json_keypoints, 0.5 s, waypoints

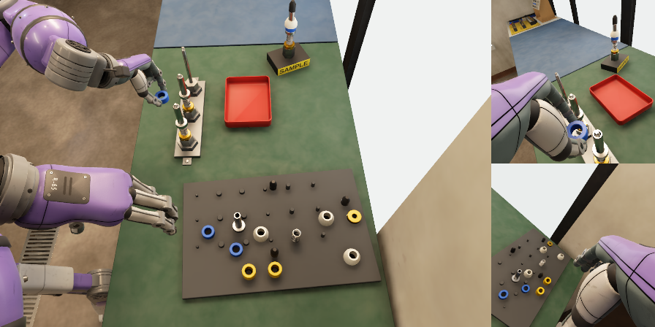R 417 -46 381, 0 0 -100, 100 0 0, 96, tips 15 -12 123, 21 106 124, 4 106 125, -13 107 122. L 443 325 203, 32 -12 -94, -34 -94 0, 14, tips 15 -27 124, 15 -66 126, 6 -45 64, -10 -42 57. Base. Camera 559 -249 806, 6 51 -86, 98 -18 -4
{"right": {"points": [417.2, -46.4, 501.4, 359.4, -46.2, 381.2, 475.4, -46.1, 381.5], "thumb": [14.9, -12.0, 123.1], "index": [21.1, 105.6, 124.2], "middle": [3.9, 106.3, 125.3], "ring": [-12.5, 106.7, 121.6]}, "left": {"points": [404.6, 339.3, 316.0, 437.3, 309.5, 203.2, 448.8, 341.0, 203.2], "thumb": [15.0, -27.0, 124.5], "index": [15.0, -66.4, 125.8], "middle": [6.4, -44.7, 64.1], "ring": [-9.9, -42.0, 57.3]}, "base": [0.0, 0.0, 0.000]}

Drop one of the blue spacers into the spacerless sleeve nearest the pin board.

{"right": {"points": [417.2, -46.4, 501.3, 359.5, -46.2, 381.2, 475.5, -46.2, 381.4]}, "left": {"points": [427.5, 329.8, 313.5, 462.5, 306.4, 200.7, 469.3, 325.2, 200.7], "thumb": [15.3, -34.9, 122.8], "index": [16.2, -58.5, 124.1], "middle": [6.4, -44.8, 64.2], "ring": [-9.9, -41.2, 58.0]}, "base": [0.0, -0.1, 0.000]}
